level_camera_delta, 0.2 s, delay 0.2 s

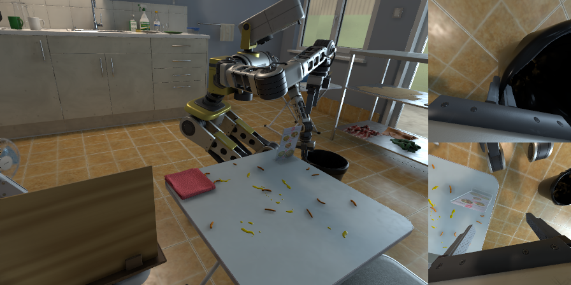R 383 269 955, 0 100 0, 49 0 87, 110. L 595 740 1428, 11 99 -6, 86 -12 -50, 6. Base. Camera 1012, 2 41 91, 100 -4 0

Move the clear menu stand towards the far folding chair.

R500500500 L501499500499500499494 B500500492
